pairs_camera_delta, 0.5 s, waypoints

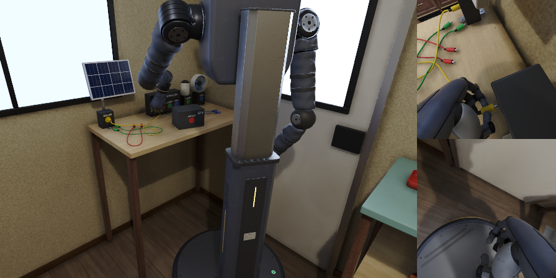R 198 296 1338, -57 82 2, 61 41 67, 11, tips 18 29 106, 18 65 108, 6 43 74, -10 40 66, -22 39 59. L -287 -161 1545, 8 54 84, 59 -70 40, 1, tips 18 -35 106, 19 -57 108, 7 -45 63, -10 -43 56, -22 -42 51. Base. Camera 1319, 3 -92 -40

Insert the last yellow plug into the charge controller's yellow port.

R: position x=+0 y=+0 z=+0 grip=-1 thumb thumb_x=+0 thumb_y=+0 thumb_z=+0 index index_x=+0 index_y=+0 index_z=+0 middle middle_x=+0 middle_y=+0 middle_z=+0 ring ring_x=+0 ring_y=+0 ring_z=-1 little little_x=+0 little_y=+0 little_z=+1 | L: position x=-8 y=-3 z=+5 rotation rx=+0.1 ry=-0.1 rz=+0.1 grip=-1 thumb thumb_x=+2 thumb_y=-15 thumb_z=-8 index index_x=+2 index_y=+15 index_z=-10 middle middle_x=+0 middle_y=+0 middle_z=+0 ring ring_x=+0 ring_y=+0 ring_z=+0 little little_x=+0 little_y=+0 little_z=+0 | base forward=+0 left=+0 turn_left=+0.0
